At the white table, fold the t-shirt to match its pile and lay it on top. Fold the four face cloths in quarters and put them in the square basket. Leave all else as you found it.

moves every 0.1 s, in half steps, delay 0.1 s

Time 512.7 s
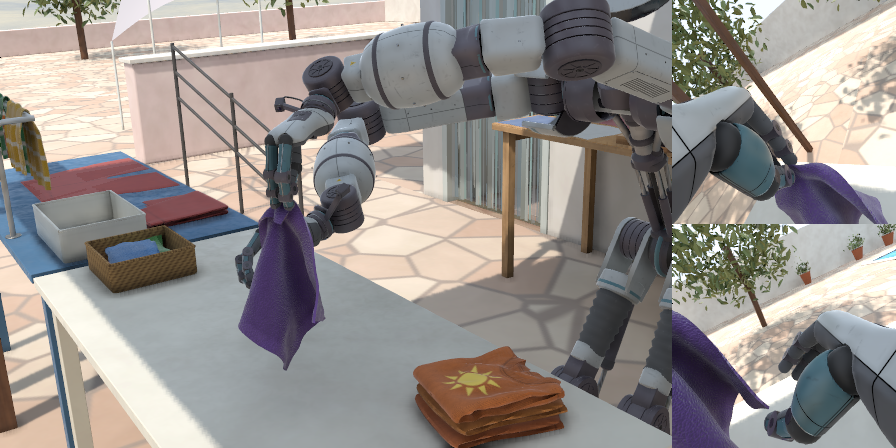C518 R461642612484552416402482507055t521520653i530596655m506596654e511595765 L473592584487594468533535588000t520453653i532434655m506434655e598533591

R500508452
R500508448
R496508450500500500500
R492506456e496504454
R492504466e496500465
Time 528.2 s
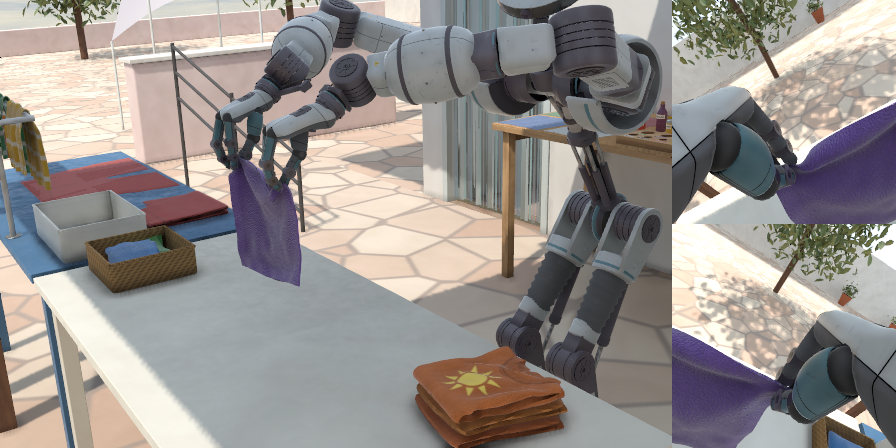C518 R438601692483597481417476450000t522544654i530563655m506565655e499535826 L466599645475597493583525550000t521453653i532434655m506434655e612538627

hold
hold
hold
hold
hold
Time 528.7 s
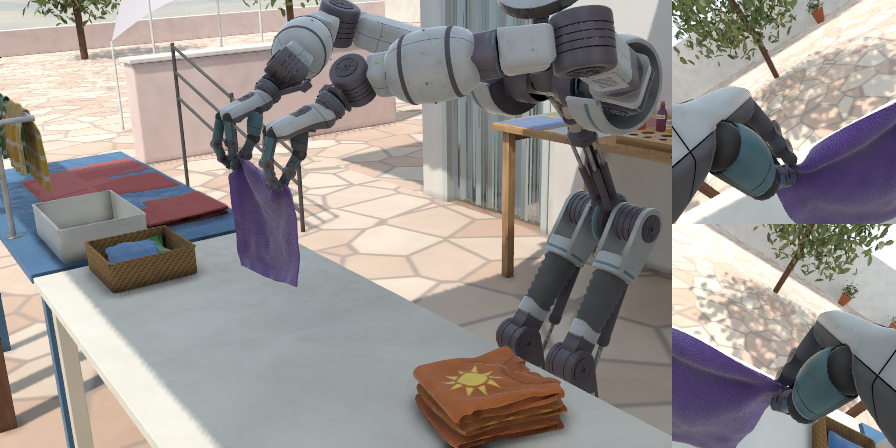C518 R438601692483597481417476450000t522544654i530563655m506565655e499535826 L466599645475597493583525550000t521453653i532434655m506434655e612538627

hold
hold
hold
hold
hold
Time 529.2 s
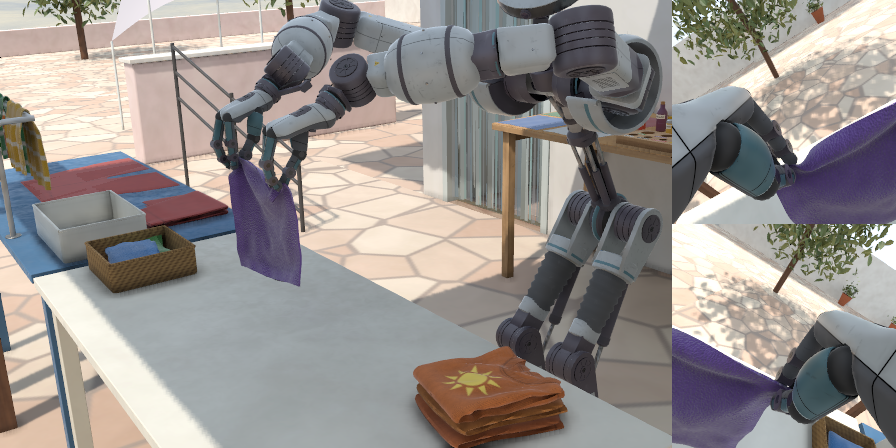C518 R438601692483597481417476450000t522544654i530563655m506565655e499535826 L466599645475597493583525550000t521453653i532434655m506434655e612538627

R508500503 L508502503
R516502508 L516502508
R522500510502500499500 L522502510501500497500
R524500512501500497500 L524502512
R525500513501500497500 L526504515500500496500
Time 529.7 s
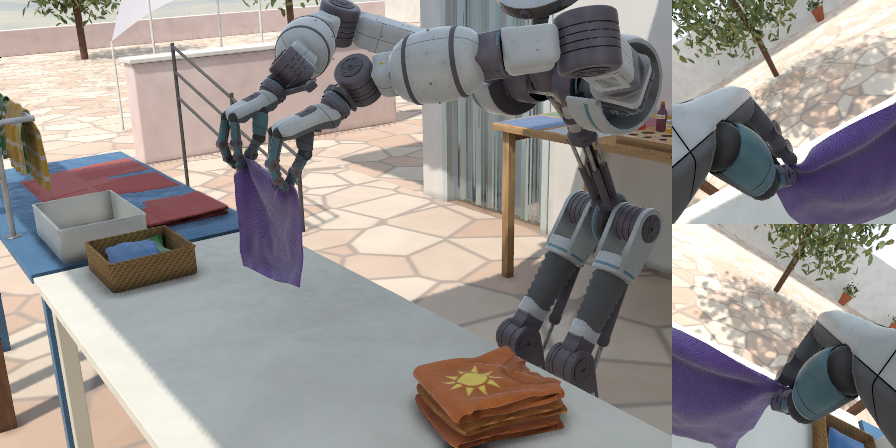C518 R443601694484597482416477450000t522544654i530563655m506565655e499535829 L472600647477597494583523550000t521453653i532434655m506434655e615538626

R528504516501500497500e505492517 L528506516e514490496
R531502517501500497500 L531506517500500496500
R536502518503498497500 L536506518
R538504519503498497500 L538506519500500496500
R538504519503500497500 L539508521502500495500e519492494
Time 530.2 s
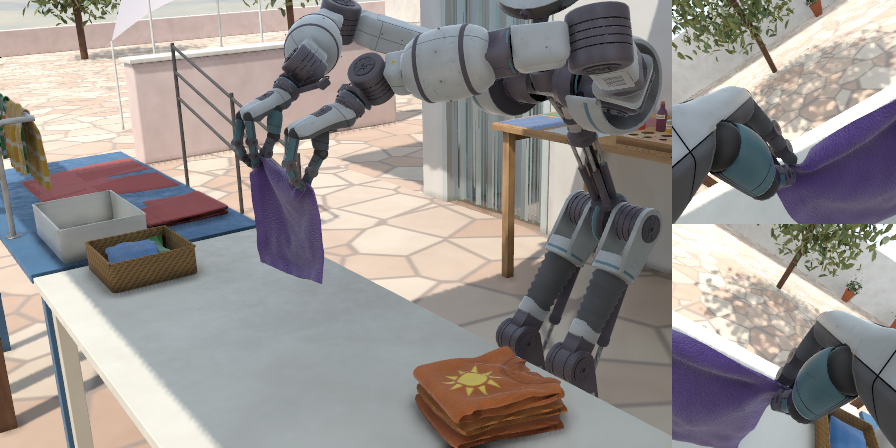C518 R452602699486598483416479449000t522544654i530563655m506565655e500534834 L480601652479598493584521550000t521453653i532434655m506434655e619537624

R541506520503500497500 L540508522502500495500e521492493
R544506523502500495500 L544508523502500495500e521494493
R545506525504500494500 L547512524501500493500e521494493
R547506524504500494500 L548510526501500493500e519496494
R549506525504500494500 L548510527501500493500e521496493
